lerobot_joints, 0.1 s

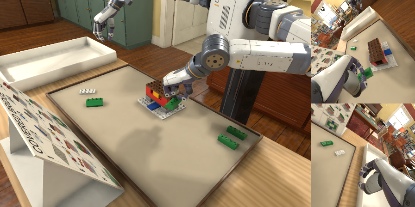R joints 93 40 -87 96 66 -69 48, 636 -138 181, 0 -1 -100, 98 21 0, 17, tips 15 30 124, 24 63 125, 7 63 125, -10 40 66, -21 39 60. L joints 78 83 -81 112 103 -55 -25, 474 335 116, -1 1 -100, -65 76 1, 0, tips 18 -35 106, 19 -55 108, 7 -45 63, -10 -43 55, -22 -42 51. Torso joints 651. Base. Camera 729 860 519, -27 -76 -59, -95 31 3
{"right_j1.pos": 93.4, "right_j2.pos": 39.7, "right_j3.pos": -87.2, "right_j4.pos": 95.7, "right_j5.pos": 66.3, "right_j6.pos": -68.9, "right_j7.pos": 47.8, "right_grip.pos": 18, "right_thumb_x.pos": 14.9, "right_thumb_y.pos": 30.5, "right_thumb_z.pos": 124.4, "right_index_x.pos": 24.0, "right_index_y.pos": 62.7, "right_index_z.pos": 125.4, "right_middle_x.pos": 6.7, "right_middle_y.pos": 63.2, "right_middle_z.pos": 125.5, "right_ring_x.pos": -10.2, "right_ring_y.pos": 40.5, "right_ring_z.pos": 66.3, "right_little_x.pos": -21.3, "right_little_y.pos": 38.8, "right_little_z.pos": 59.7, "left_j1.pos": 78.4, "left_j2.pos": 83.0, "left_j3.pos": -80.8, "left_j4.pos": 112.1, "left_j5.pos": 102.5, "left_j6.pos": -54.8, "left_j7.pos": -25.3, "left_grip.pos": 0, "left_thumb_x.pos": 17.7, "left_thumb_y.pos": -35.4, "left_thumb_z.pos": 106.1, "left_index_x.pos": 19.3, "left_index_y.pos": -55.0, "left_index_z.pos": 108.0, "left_middle_x.pos": 6.5, "left_middle_y.pos": -44.9, "left_middle_z.pos": 62.9, "left_ring_x.pos": -10.4, "left_ring_y.pos": -43.4, "left_ring_z.pos": 55.5, "left_little_x.pos": -22.1, "left_little_y.pos": -41.9, "left_little_z.pos": 50.8, "t1.pos": 651.3, "forward.pos": 0.0, "left.pos": 0.0, "turn_left.pos": 0.0}

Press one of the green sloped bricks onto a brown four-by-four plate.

{"right_j1.pos": 93.4, "right_j2.pos": 39.7, "right_j3.pos": -87.2, "right_j4.pos": 95.6, "right_j5.pos": 66.2, "right_j6.pos": -68.9, "right_j7.pos": 47.8, "right_grip.pos": 18, "right_thumb_x.pos": 14.8, "right_thumb_y.pos": 30.4, "right_thumb_z.pos": 124.3, "right_index_x.pos": 24.0, "right_index_y.pos": 62.6, "right_index_z.pos": 125.4, "right_middle_x.pos": 6.7, "right_middle_y.pos": 63.1, "right_middle_z.pos": 125.5, "right_ring_x.pos": -10.3, "right_ring_y.pos": 40.7, "right_ring_z.pos": 65.5, "right_little_x.pos": -20.9, "right_little_y.pos": 38.8, "right_little_z.pos": 59.7, "left_j1.pos": 79.0, "left_j2.pos": 80.6, "left_j3.pos": -81.0, "left_j4.pos": 121.2, "left_j5.pos": 81.0, "left_j6.pos": -53.1, "left_j7.pos": 11.3, "left_grip.pos": 0, "left_thumb_x.pos": 18.3, "left_thumb_y.pos": -40.0, "left_thumb_z.pos": 104.0, "left_index_x.pos": 19.9, "left_index_y.pos": -50.7, "left_index_z.pos": 105.7, "left_middle_x.pos": 6.6, "left_middle_y.pos": -45.0, "left_middle_z.pos": 62.8, "left_ring_x.pos": -10.7, "left_ring_y.pos": -43.7, "left_ring_z.pos": 55.2, "left_little_x.pos": -21.7, "left_little_y.pos": -41.9, "left_little_z.pos": 50.8, "t1.pos": 651.3, "forward.pos": 0.0, "left.pos": 0.0, "turn_left.pos": 0.0}
